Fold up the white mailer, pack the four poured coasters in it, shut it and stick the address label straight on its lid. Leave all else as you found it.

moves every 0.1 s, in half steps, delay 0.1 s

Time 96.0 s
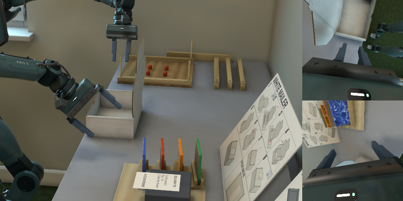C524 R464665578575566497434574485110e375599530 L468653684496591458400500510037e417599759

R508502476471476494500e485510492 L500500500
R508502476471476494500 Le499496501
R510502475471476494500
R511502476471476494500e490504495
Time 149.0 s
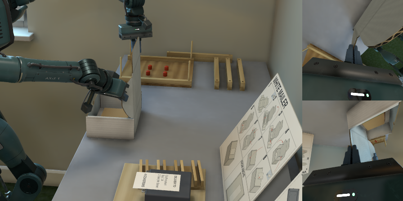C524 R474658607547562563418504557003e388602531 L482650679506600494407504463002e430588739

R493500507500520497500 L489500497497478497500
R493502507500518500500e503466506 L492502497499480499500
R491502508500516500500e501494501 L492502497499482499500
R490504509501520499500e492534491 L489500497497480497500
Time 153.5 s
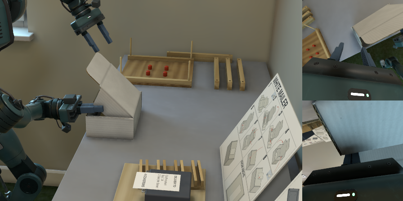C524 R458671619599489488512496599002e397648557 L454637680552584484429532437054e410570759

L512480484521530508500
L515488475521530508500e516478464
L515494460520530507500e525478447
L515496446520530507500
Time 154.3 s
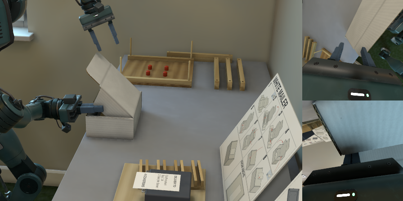C524 R458671619599489488512496599002e397648557 L460633658536593492407534487054e422563733

L502516407518528505500e528506394
L499520406515524505500e521510395
L497516435511516503500
L500508470504508502500
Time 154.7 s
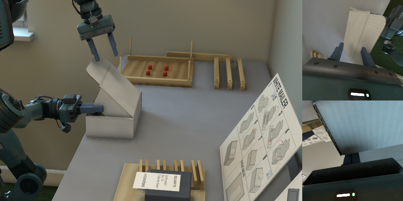C524 R458671619599489488512496599002e397649557 L459637641531595497405531506054e426565715

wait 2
L500500500
hold
L497504500
L482520501
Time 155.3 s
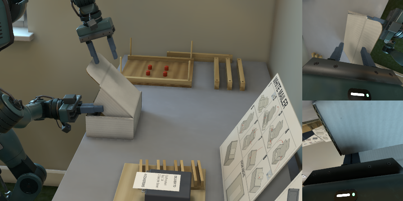C524 R458671619599489488512496599002e397649557 L459637639531595497405531508054e427566711

L466538501500500503500
L467552500500500506500
R502508496 L479564500501500510500
L496570498502500514500
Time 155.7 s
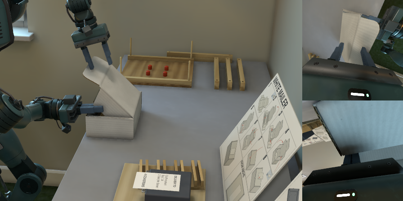C524 R457671619599488488512496599002e397649557 L454646640528596498404528508054e428569710

L513570496501500518500
L534564496500498524500
L545554496502498526500
L534534496501500516500
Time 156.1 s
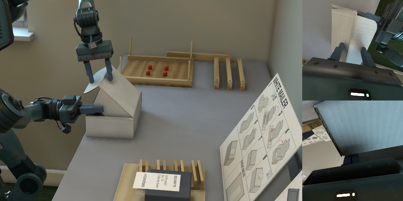C524 R458671619599488488512496599002e397649557 L457658639513599499401513508054e433581708

L516518496500500506500
hold
L504506499
R500506497501502507511
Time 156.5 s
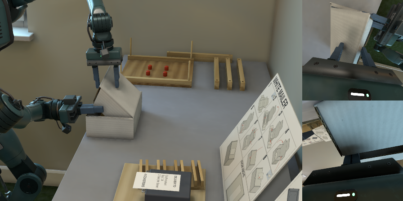C524 R458671619599488488512496599002e397649557 L460660639508600499401508508054e434583707

L503506500500500503500
R496504498 L503506500500502506500
R469504504500502503500
R440506506 L503506500501500504500
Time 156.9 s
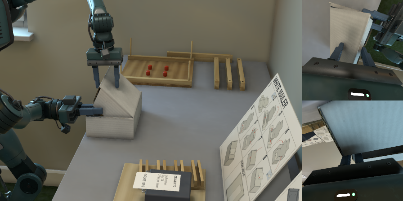C524 R457672619599491487512496599013e396649557 L460661639506600499401506509054e434584707

R447506492497498506500e463518480
R474502475495496507500
R494504470495494507500
R504510475497494506500 L503506500500500500500
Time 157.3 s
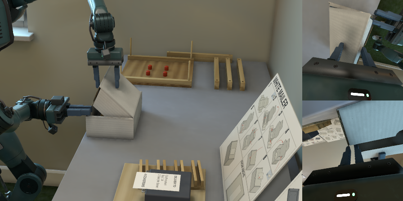C524 R447672617599494489511498599013e389650551 L460660639505600499401505509054e434584707

R509518483 L503508500499500493500
R509522495 L500512500499500484500
R506514500 L494524500498500477500e493478495
L490534501497500470500e492476491
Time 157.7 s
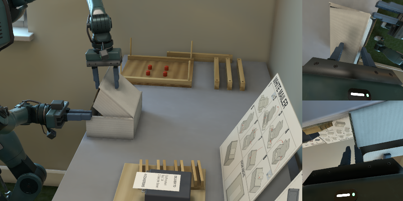C524 R448675614599495491509499600013e388649549 L460661639511599499401511509054e434583707

L490538501497500467500
L492538500497500467500
L494536500497500467500
L496534498497502470500
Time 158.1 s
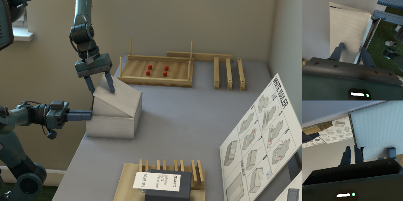C524 R448675614599495491509499600013e388650549 L457668639533594497406533508054e432578704

L499522499498502480500
hold
hold
hold
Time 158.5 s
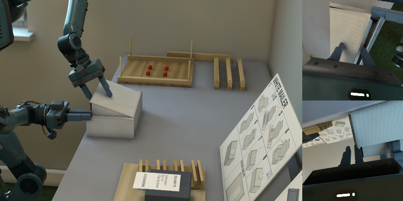C524 R448675614599495491509499600013e388650549 L455673639547588496412547508054e431578700

R503510500498500504517 L501500499501500516508
L499500499503500533500
R503510500 L500502500502500538500
R500508503 L497506503504500540500
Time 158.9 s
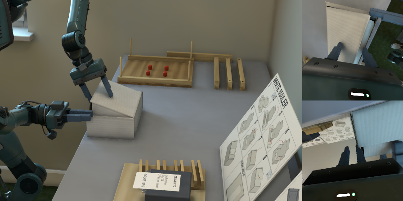C524 R448675613599495491509499600029e388649549 L455672639533594497406533508062e433580704

R492488500 L496512501504500540500
R482466492496500504500 L494520503505500538500
R487462474483500502500e494470470 L497522503503500530500
R499474460470500503500e495458464 L497524503502500523500
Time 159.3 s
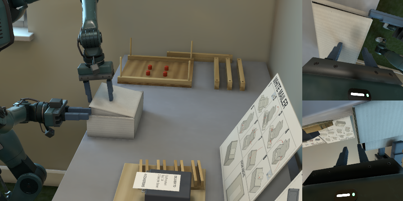C524 R446670612600497491509502600030e387646545 L454674639507600499401507509062e435588705

R508482449464500505500 L500526503502500517500
R511484438463500507500 L500522503502500511500
R515488427463500507500 L500514503
R519488420462500505500e464440452 L501508504501498504500
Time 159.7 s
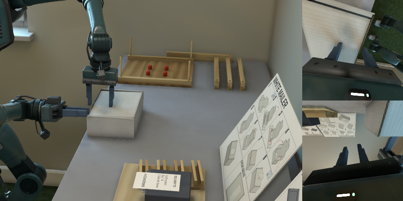C524 R448667600600499492508529595030e382635535 L454677639497600500401497510062e436592705

R522490415462500505500e461438454 L505488509
R524492411463500507500 L512468516500500503500
R524494411463500507500 L522458524487500501500
R524494413463500507500 L528462531474500502500
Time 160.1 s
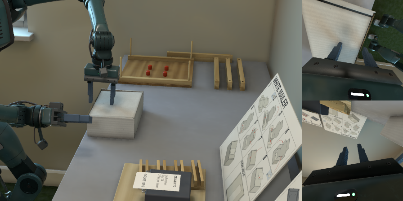C524 R453665581600501492506555583030e372623526 L455673641495600499401496510062e436590710

R524496419463500507500 L539472543469498501500
R523498422464500505500 L547478552467498500500
R525498423463500504500 L555484561465498500500
R525498426462500505500 L559488565465500500500
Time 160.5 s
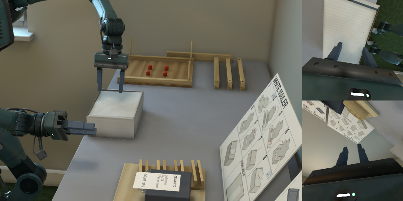C524 R457664566600503492503574568030e365618523 L463667649496598479400497509062e434591726

R528498426463500507500e486478494 L553494558473500500500e481528568
R529500428463500507500 L539498543483500499500e487518539
R532500428464500505500 L520500522492500500500
R532500428464500505500
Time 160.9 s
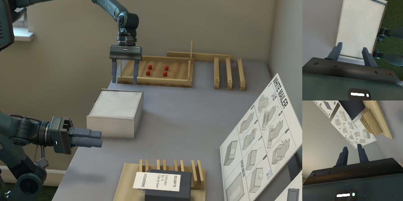C524 R464664548600505492499591541030e361613521 L475665662496591458400500509062e430598742

R533498429463500507500
R535500428463500507500
R537500428464502505500
R534498434467502506500
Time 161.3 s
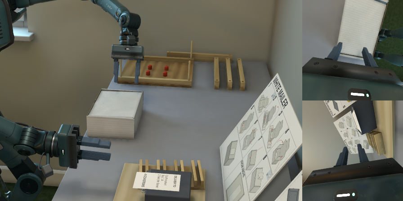C524 R472664532599506490495599514030e362613522 L475665663496591458400500509062e430598742

R522498461479500503500
R506500486
hold
hold
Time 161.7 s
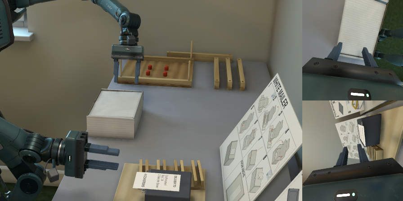C524 R476664525599507490493600500030e364613522 L475665663496591458400500509062e430598742

R510530491 L500500500500500500460
R524558481e550522517 L500500500500500500460
R533558483e557524521 L501502499500500500460
R539538486 L500502500500500500460
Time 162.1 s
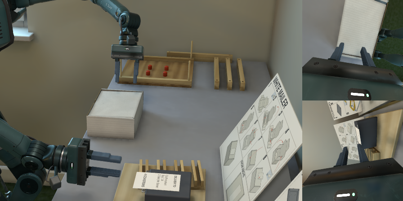C524 R479672522599507490493600501030e372617525 L475665662496591458400500509043e430598742

R540522491 L499500501500500500461
R541512492
R538506495
R534502496
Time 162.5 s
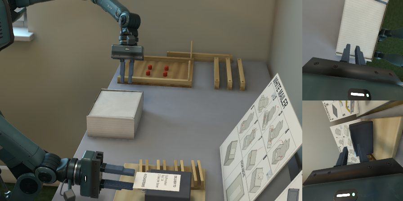C524 R488676520599506490494600501030e380621529 L475666663496591458400500509007e430598742

R520500498
hold
R500500500
hold
R500500500500500500470
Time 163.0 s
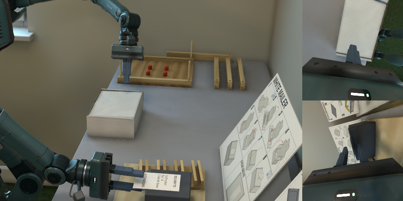C524 R492676520599507490493600501030e382621530 L475665663496591458400500509000e430598742

hold
hold
hold
hold
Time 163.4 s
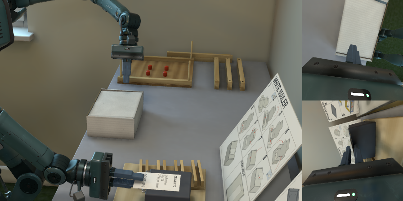C524 R492676520599507490493600501003e382621530 L475665663496591458400500509000e430598742

hold
hold
hold
hold
hold
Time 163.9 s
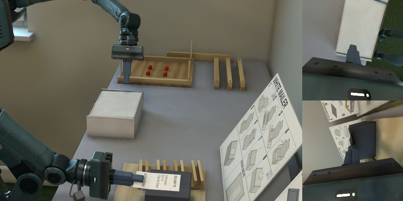C524 R492676520599506490494600501000e382621530 L475665663496591458400500509000e430598742

hold
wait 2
R497496500
R493490501
R484476504
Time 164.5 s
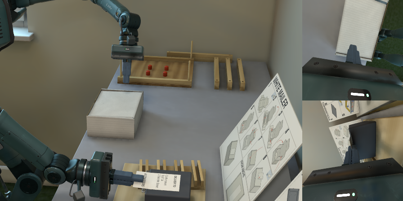C524 R491675520599507490493600501000e381621530 L475666663496591458400500509000e430598742

R477462507
R471458521
R463458536
R459460556500498500500e458472481
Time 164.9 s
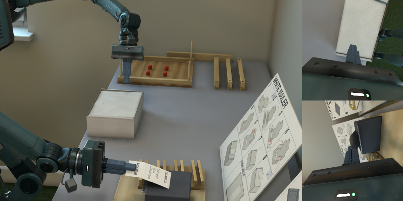C524 R484667525599507489493600501000e372615525 L475665663496591458400500509000e430598742

R457464572e465476486
R458476582
R461486585500500503500
R462490589
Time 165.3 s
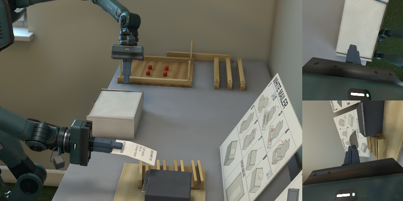C524 R476662539599507490493600501000e367612523 L475665663496591458400500509000e430598742

R460490593
R461494597500500503500
R460496604e529504508
R464496603
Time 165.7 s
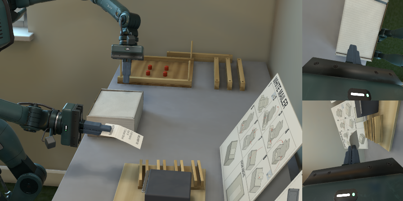C524 R466660563599510489490599501000e369613523 L475665663496591458400500509000e430598742

R467496603501498501500
R470498606501500504500
R472498606e573526536
R478498607501500501500e581530548
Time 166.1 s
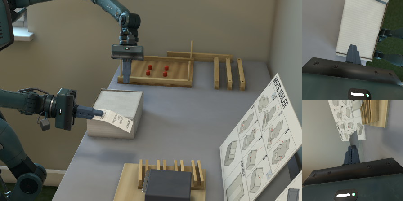C524 R459659585599512489488599501000e381617529 L475665663496591458400500509000e430598742

R482498608500500503500e584536559
R488498608500500503500e585536569
R492500610e582540585
R499502609501500501500e572544591
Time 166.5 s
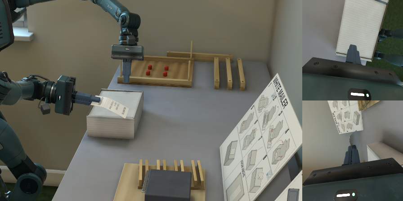C524 R456658609598514489487599501000e400626544 L475665663496591458400500509000e430598742

R502506609e562544595
R503508611e556540606
R505512612e544540608
R506514611e533536608
